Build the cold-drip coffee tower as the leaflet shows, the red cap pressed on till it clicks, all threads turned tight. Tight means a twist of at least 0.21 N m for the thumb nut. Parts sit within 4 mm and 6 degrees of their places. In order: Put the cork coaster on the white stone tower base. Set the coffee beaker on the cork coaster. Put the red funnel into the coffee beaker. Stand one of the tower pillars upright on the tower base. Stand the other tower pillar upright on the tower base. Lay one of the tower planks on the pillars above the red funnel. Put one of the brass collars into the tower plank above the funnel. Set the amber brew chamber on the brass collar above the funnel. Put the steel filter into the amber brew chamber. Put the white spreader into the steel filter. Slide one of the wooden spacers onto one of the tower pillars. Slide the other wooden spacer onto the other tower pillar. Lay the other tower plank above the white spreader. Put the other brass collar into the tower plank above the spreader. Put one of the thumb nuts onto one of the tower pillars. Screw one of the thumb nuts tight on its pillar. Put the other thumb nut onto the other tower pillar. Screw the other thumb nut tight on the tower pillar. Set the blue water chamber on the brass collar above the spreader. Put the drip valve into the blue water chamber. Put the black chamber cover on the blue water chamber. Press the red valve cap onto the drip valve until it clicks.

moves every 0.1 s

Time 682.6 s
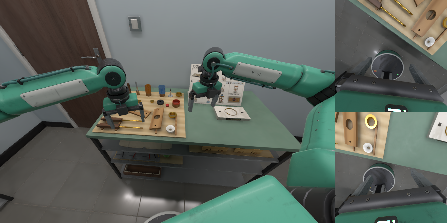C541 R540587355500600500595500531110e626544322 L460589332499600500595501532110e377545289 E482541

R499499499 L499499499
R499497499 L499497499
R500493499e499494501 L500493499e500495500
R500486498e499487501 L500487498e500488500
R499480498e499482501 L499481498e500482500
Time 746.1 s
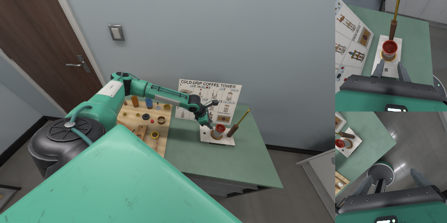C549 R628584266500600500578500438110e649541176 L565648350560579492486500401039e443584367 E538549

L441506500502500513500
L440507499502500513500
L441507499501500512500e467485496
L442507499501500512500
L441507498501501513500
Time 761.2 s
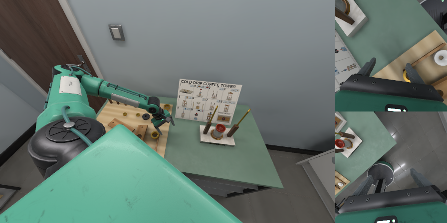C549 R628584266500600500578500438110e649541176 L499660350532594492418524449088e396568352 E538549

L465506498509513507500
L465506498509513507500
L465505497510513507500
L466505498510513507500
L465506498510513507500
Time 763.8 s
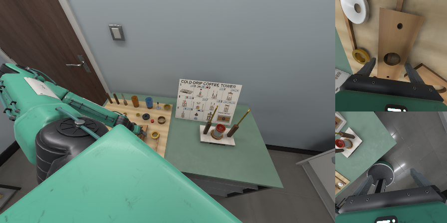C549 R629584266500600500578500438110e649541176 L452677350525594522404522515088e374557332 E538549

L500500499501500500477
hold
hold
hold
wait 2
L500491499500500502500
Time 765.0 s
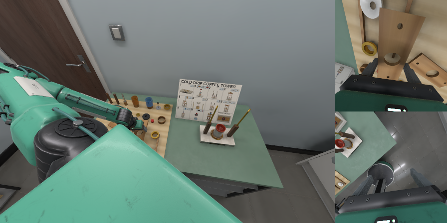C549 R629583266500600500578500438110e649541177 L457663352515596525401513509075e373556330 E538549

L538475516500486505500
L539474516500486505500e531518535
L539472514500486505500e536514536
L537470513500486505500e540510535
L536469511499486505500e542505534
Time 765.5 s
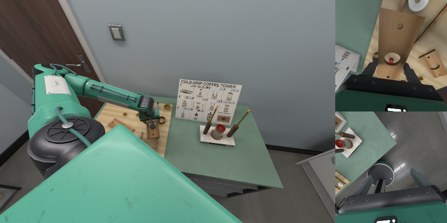C549 R628584266500600499578500438110e649541176 L477649360499596527402504482075e389564347 E538549

L537467510499487504500
L537466510500487503500
L537466509500487501500
L537466508500487500500
L537466507500487500500
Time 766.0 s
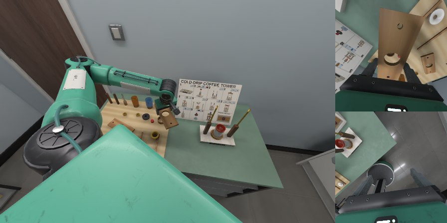C549 R628584266500600499578500438110e649541176 L497631365489596524409500459075e411563361 E538549

L538466507500486500500
L539466507500486500500
L538466506501487500500
L538465505501487500500
L538465503500487500500
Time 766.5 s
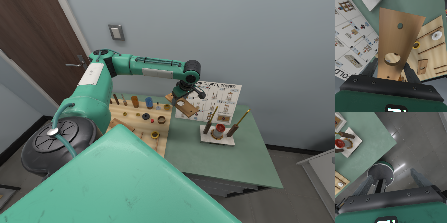C549 R628584266500600499578500438110e649541176 L518613369483596521422500437075e434559369 E538549

Re500499502 L538467502500487500500e545478506
L536473502500488500500e542472503
L535479502500488499500e538474501
L537489501500487499500e540481499
L543495501501485499500e548489497
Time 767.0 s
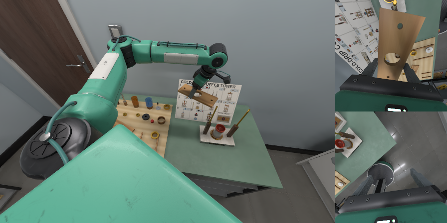C549 R628584266500600500578500438110e648541176 L539601370479596516440500420075e456548371 E538549

L547500499501484500500e554497494
L550499498500484500500
L551500497500483499500
L550501495500483499500
L547502494501484499500
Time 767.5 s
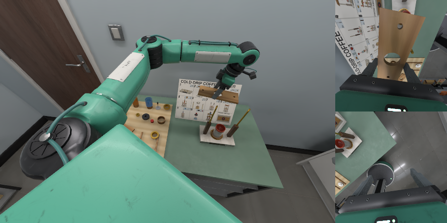C549 R628584266500600500578500438110e648541176 L566601368474596508468499405075e485547365 E538549

L544503494501486499500
L534503496500489499500e540502482
L524502497500492499500
L510500499500496499500
hold
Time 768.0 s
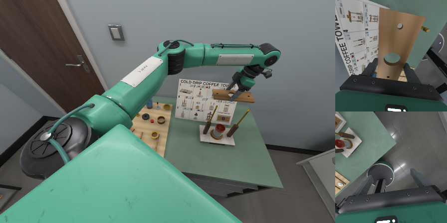C549 R628584266499600500578500438110e648541176 L582602366474596504485500401075e502548358 E538549

hold
L498499500
L499499498
L498499492
L496500484
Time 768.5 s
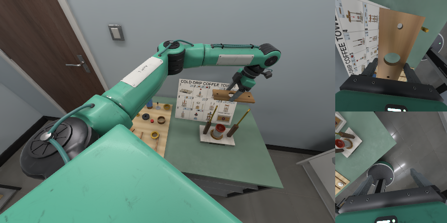C549 R628584266499600500578500438110e648541176 L582602365474596504486500401075e502548358 E538549

L494500477
L493500474
L494500473
L495501474e501495499
L496504481e503491498
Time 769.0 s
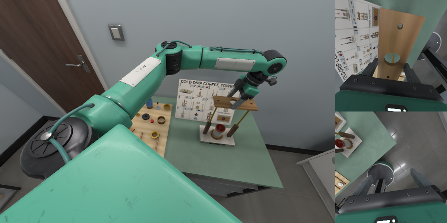C549 R628584266500600500578500438110e648541176 L580603352474597504485500401075e500548359 E538549

L497505489e503493498
L497504495
hold
hold
hold
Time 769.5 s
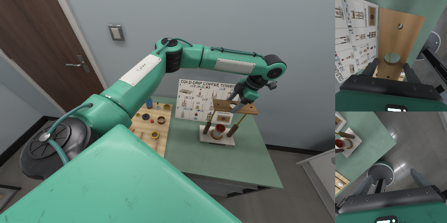C549 R628584266500600500578500438110e648541176 L579606349474596504485500401075e500547359 E538549

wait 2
L499500500
L499502500
L498504500499500499500
L498505500498500499500
L498505500498500498500
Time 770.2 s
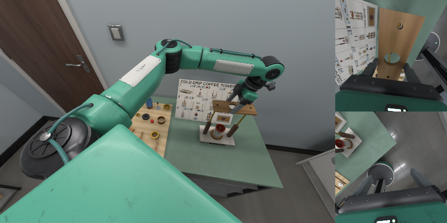C549 R628584266500600500578500438110e648541176 L579608349475597502485499401075e499548359 E538549

L498504501498499498500
L497504501497499498500
L498504500
L498505500
L499505500
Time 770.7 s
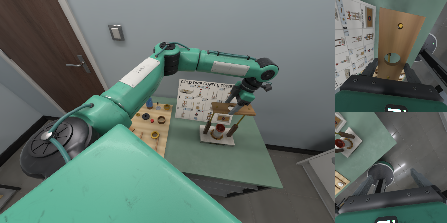C549 R628584266500600500578500438110e648541176 L579611350477597499486496401075e498551360 E538549

L498504500
L498504499
L498504499
L499504500
L499502500
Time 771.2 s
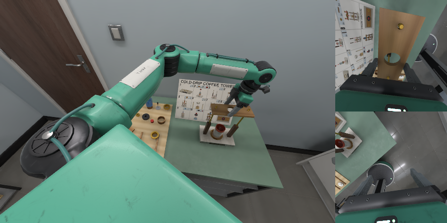C549 R628584266500600500578500438110e648541176 L579613350477597499486496401075e498552360 E538549

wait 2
L498499500
hold
L498499500
L497499500
hold
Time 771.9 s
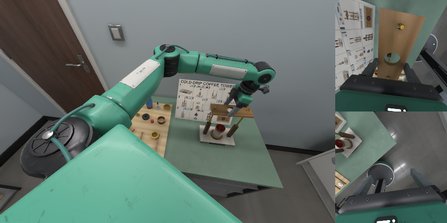C549 R628584266500600500578500438110e648541176 L579614350477597499486496401075e498552360 E538549

hold
hold
L500509499503501501500
L500520498505501503500
L500529498
L499533500e506515497
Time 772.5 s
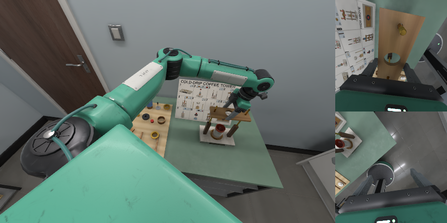C549 R628584266500600500578500438110e648541176 L579622349474596504485500401075e500556359 E538549

L498535500
L498535500
L498533499
L498531499501500500500
L499522500
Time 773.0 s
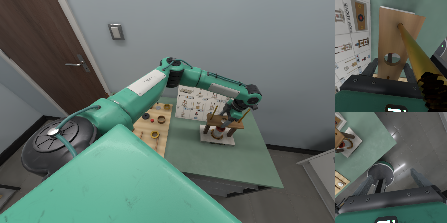C549 R628583266500600500578500438110e648540176 L579638349474596504485500401075e502565358 E538549

L499513500
hold
L498502500
hold
hold
L499499500
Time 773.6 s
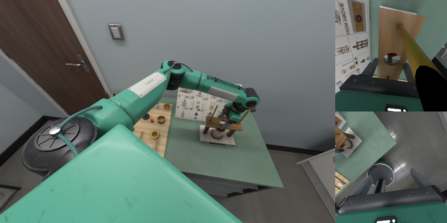C549 R628583266500600500578500438110e648540176 L580643350474596504485500401075e503567358 E538549

hold
hold
hold
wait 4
L499499500500500500514
hold
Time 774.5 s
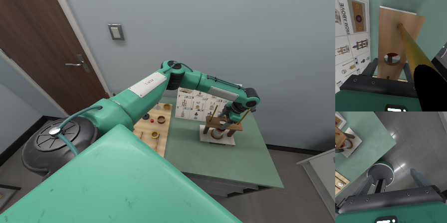C549 R628583266500600500578500438110e648540176 L580643349474596504485500401075e503566357 E538549

hold
hold
L498497499
L498490499
L497483496
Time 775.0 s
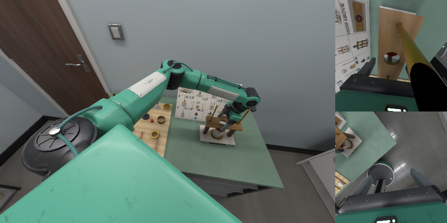C549 R628583266500600500578500438110e648540176 L579641349474596504485500401089e502566357 E538549

L496484485
L494489473
L493493463
L493496459e505500497
L492496459e505500497
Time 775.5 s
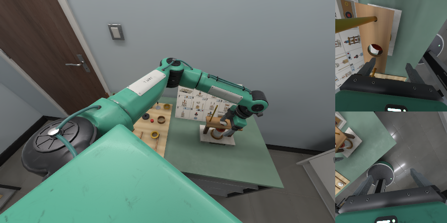C549 R628583266499600500578500438110e648540176 L577636335474596505485501401089e502564358 E538549

L489494467499500500497e502499499
L483487482499500499500e492495505
L475479497499500498500e479489512
L465472506499500498500e467484517
L460468509499500497496
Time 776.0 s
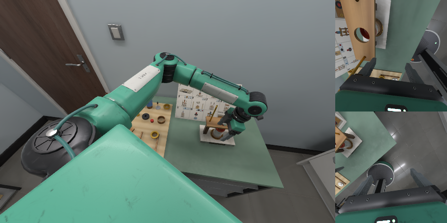C549 R628583266499600500578500438110e648540176 L566628327476597504485500401086e494559362 E538549

L461469509499500497500
L462474508499500498500
L464491508500499498500
L463507509500499498500
L459520510499500497500
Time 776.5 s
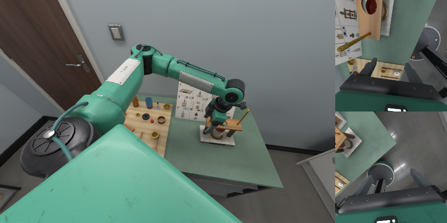C549 R628584266499600500578500438110e648541176 L547620332482598503486501401082e472556369 E538549

L456527510499500497500e453513506
L455530510499500497500e453513503
L456529509499500497500e451511501
L455530509499500497500
L456529510500500497500
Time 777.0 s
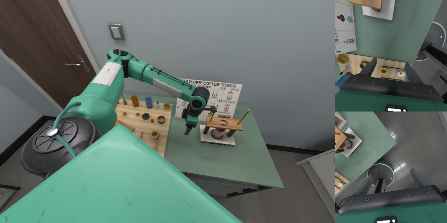C549 R628582266500600500578500438110e648540176 L524635338488599502486500401082e445561371 E538549

L455530510500500497500
L456529510500500497500
L457529510500500496500
L457530510499500496500
L456529510499500497500
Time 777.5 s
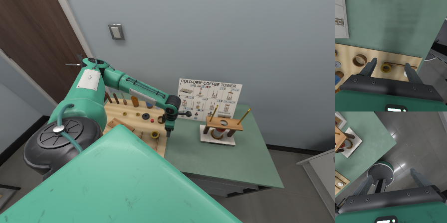C549 R628583266500600500578500438110e649540176 L501652344494600501485500401082e417567364 E538549

L457529510500500497500e459500481
L459528509500499497500
L461526509500499497500
L470520507500500497500
L480513505
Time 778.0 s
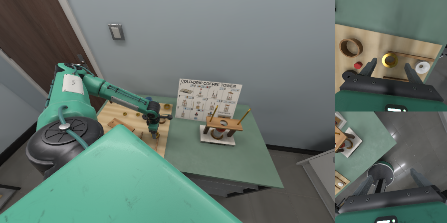C549 R628583266500600500578500438110e649540176 L480667349500600500486500401082e397567353 E538549

L490506502
hold
hold
hold
hold
hold
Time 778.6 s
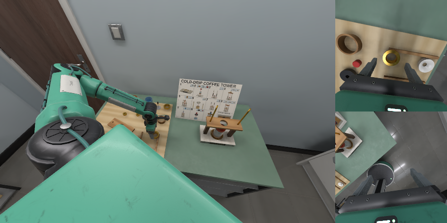C549 R628583266500600500578500438110e649540176 L477669350500600500486500401082e396567352 E538549

L501499498
L502499498
hold
hold
hold
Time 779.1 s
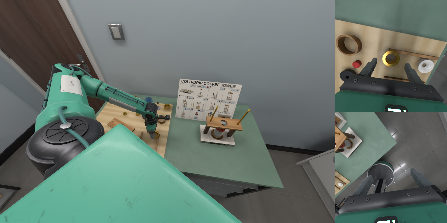C549 R628583266500600500578500438110e649540176 L478669350500600500486500401082e396567352 E538549

L500508500
L500516500
L500519500
L500516500
L500509499
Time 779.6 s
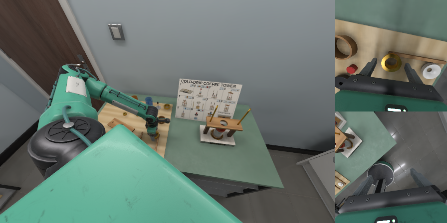C549 R628583266500600500578500438110e649540176 L478677350500600500486500401082e399570354 E538549

L500502499
hold
hold
L500499499500500500470
hold
hold
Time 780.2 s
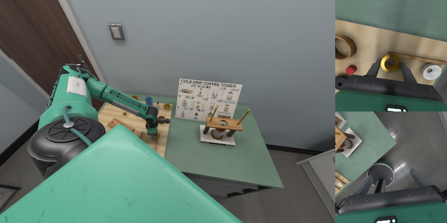C549 R628583266500600500578500438110e649540176 L478677350500600500486500401057e399570354 E538549

hold
hold
L499499499500500500494
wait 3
L500490499
L500481499
L503473500
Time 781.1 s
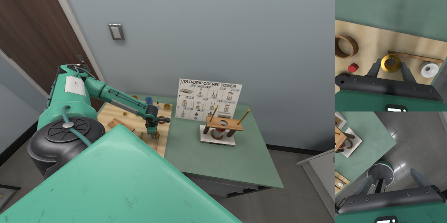C549 R628583266500600499578500438110e649540176 L478673349500600500486500401057e398569353 E538549

L507468499
L515464499500499500500e504490504
L524463499500498500500e513491510
L532464499500498500500
L537464499500497500500
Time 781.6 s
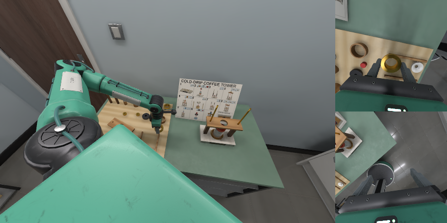C549 R629582266500600499578500438110e649540176 L488654350500600500488500401057e401564356 E538549

L538465499500497500500
L539465499500497500500
L539465499
L539464499500498500500
L539464499500497500500e540488514
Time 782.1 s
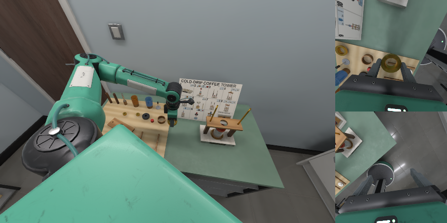C549 R628582266500600500578500438110e649540176 L509635349500600500493500400057e419561365 E538549

L539465500500497500500e539485513
L539465499500497500500e540485512
L539465499500497500500e539488509
Re500498502 L539463500501497500500e540485507
L538465500e538484505
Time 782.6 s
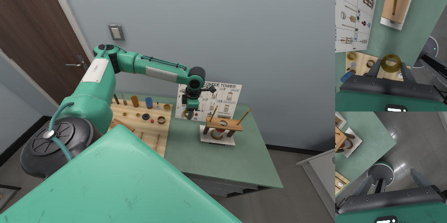C549 R628583266500600500578500438110e648540176 L531618349499600500499500400057e440554370 E538549

L539465499500498499500e540483502
L539464499500497499500e541484500
L538467500500497500500e539486499
L538471500501497500500
L541482499501497499500
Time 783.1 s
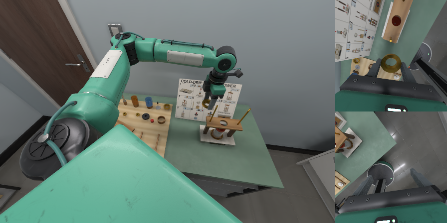C549 R628583266500600500578500438110e648540176 L552600349499600500504500400057e460545370 E538549

L545492499500497499500
L545501500500497500500
L542509500500497500500
L534520500501497499500e533510492
L523531500501498499500e523514494
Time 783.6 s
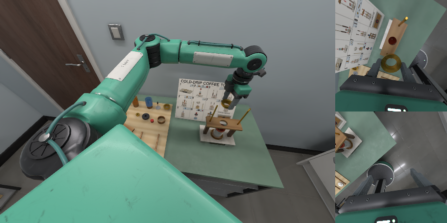C549 R628583266500600500578500438110e648540176 L573600348499600500509500400057e482546366 E538549

L515542500500499499500e517521496
Re501502503 L511549501500499499500e515526495
L510549501e515526496
Re500503503 L509546500500499500500e514526494
L508534500e511520495
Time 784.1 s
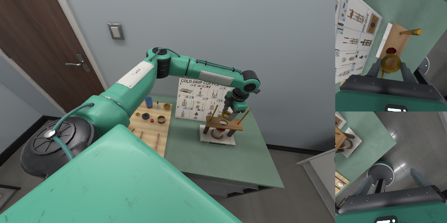C549 R628582266500600500578500438110e648540176 L583626348499600500511500401057e490558364 E538549

L504523500e508514496
L501511499
hold
L498499500
hold
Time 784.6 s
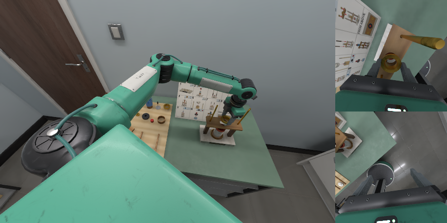C549 R628583266500600500578500438110e648540176 L584633348500600500511500401057e492562363 E538549

hold
hold
L497498500
hold
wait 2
L499500500
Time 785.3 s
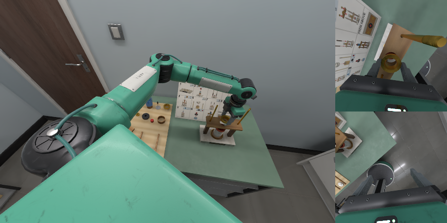C549 R628583266500600500578500438110e648540176 L584633349500600500511500401057e492562363 E538549

L499502500
L499504500
L499504500
L498504500
L498504500
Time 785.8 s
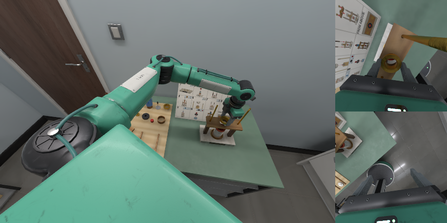C549 R628583266500600500578500438110e648540176 L584636349500600500511500401057e492563363 E538549

L499505500
L499505500
L499504500
L499504500
L498504500
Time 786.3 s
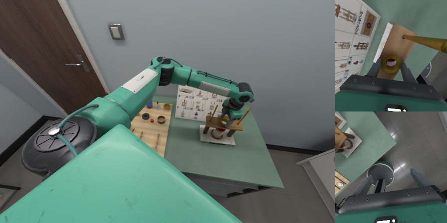C549 R628583266500600500578500438110e648540176 L584639349500600500511500401057e492565362 E538549

L498504500
L498504500
L499503500
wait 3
L499499500
hold
